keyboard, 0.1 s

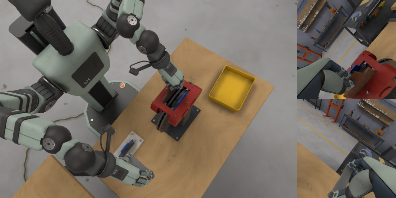R -106 650 31, 19 95 23, 78 -1 -62, 70, tips 13 0 105, 17 83 106, 3 83 106, -10 80 102. L 6 676 302, -1 100 0, -79 -1 62, 0, tips 13 -31 105, 18 -43 106, 3 -45 105, -10 -44 102. Base. Camera 1010, -11 93 35, 99 12 0

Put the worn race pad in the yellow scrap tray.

R> x15 L> r10 x1
